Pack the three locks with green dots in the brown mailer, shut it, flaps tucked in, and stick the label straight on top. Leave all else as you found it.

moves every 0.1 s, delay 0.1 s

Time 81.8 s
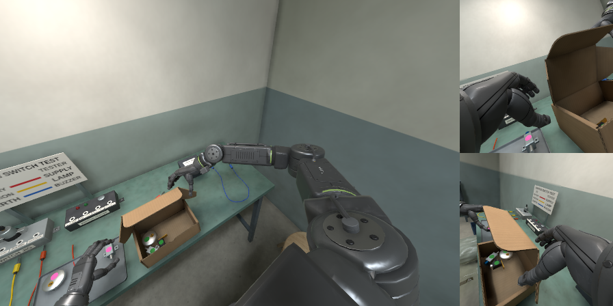C539 R454617343475585454404485524071t513498605i518581605m503581605r490581602l477582589e559577337 L406638295511565575542565437048t512491605i518430605m503430605r489430602l477429592e442628180

R512490502 L506504497495486494500e571510532
L503503497497491496500e544504522
hold
hold
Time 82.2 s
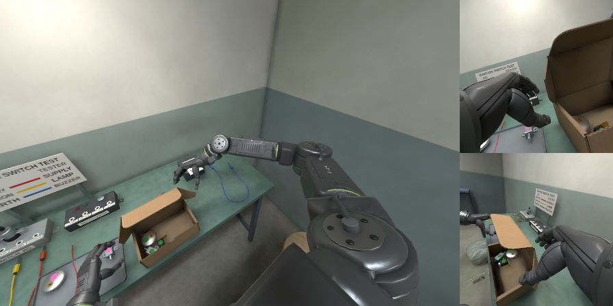C539 R458613344476582448404487523070t512498605i518581605m503581605r490581602l477582589e559576336 L407639294504569573556559442048t512491605i518430605m503430605r489430602l477429592e460630188

hold
hold
hold
hold
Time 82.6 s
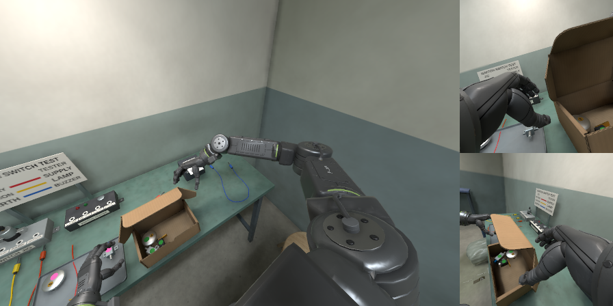C539 R458613343477582448403487523070t512498605i518581605m503581605r490581602l477582589e560576336 L407639294504569573556559442048t512491605i518430605m503430605r489430602l477429592e461630188

L500500499
R499500498
hold
hold
R500499498
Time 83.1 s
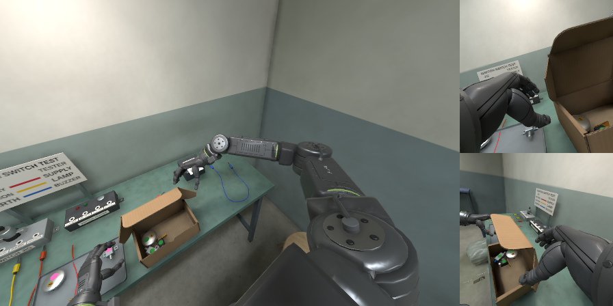C539 R458613343477582448403487523070t512498605i518581605m503581605r490581602l477582589e560576336 L408640294504569573556559442048t512491605i518430605m503430605r489430602l477429592e461630188

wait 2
Rt502501500i500501500
Rt522514501i501511497m500506500r500502500
Rt543536492i502523490m500518499r499512498l498503499
Rt545557476i504531483m501534491r498521494l495508495
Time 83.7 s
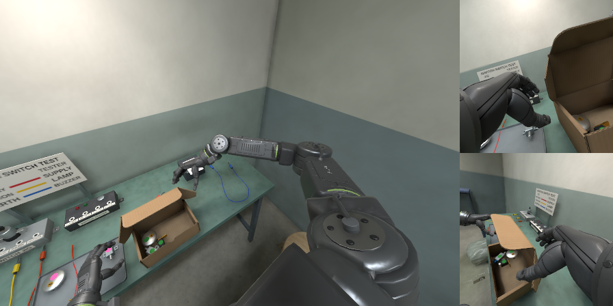C539 R458613343477582448403487523066t536512605i518592602m503589606r490585602l477583589e560576336 L408640294504569573556559442048t512491605i518430605m503430605r489430602l477429592e461630188

Rt521567463i504526482m501538482r496533483l492517487
Rt491557464i503515487m501523486r496527483l492518485
Rt481533480r498515490l494512489
Rt490510494i500501499m500503497r499505496
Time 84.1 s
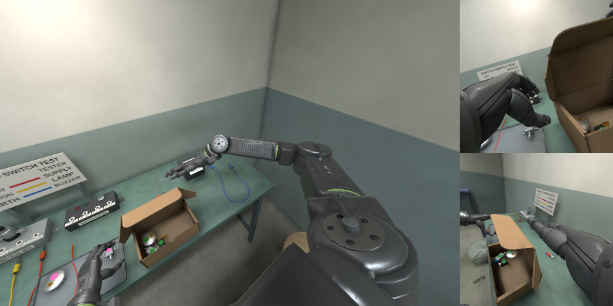C539 R458613343477582448403487523025t553584564i522618584m504624590r485619585l468600576e560576336 L408640294504569573556559442048t512491605i518430605m503430605r489430602l477429592e461630188

Rt499496504i495486512m499489508r500497503
Rt497484510i492460523m499453516r501467517l501488508
Rt488473511i493436520m500421494r504429505l507455511
Rt477466503i498438507m502430466r506425474l512437488
